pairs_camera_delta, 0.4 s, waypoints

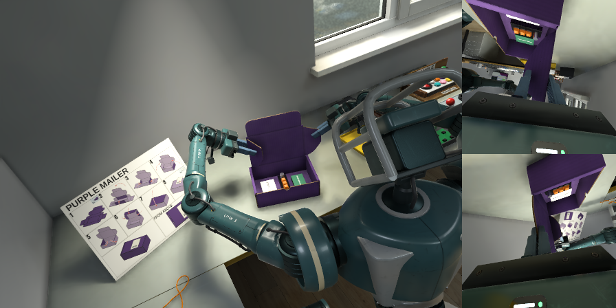R 311 -73 1179, -70 53 49, -7 62 -78, 2. L 77 -17 1186, 91 25 33, -12 -60 79, 32. Base. Camera 1698, -19 -77 -61

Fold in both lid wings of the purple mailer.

R: position x=-1 y=+1 z=+0 rotation rx=-0.3 ry=-0.3 rz=-0.2 grip=-2 | L: position x=+10 y=-9 z=+8 rotation rx=-0.1 ry=-0.2 rz=-0.5 grip=-15 | base forward=+0 left=+0 turn_left=+0.0
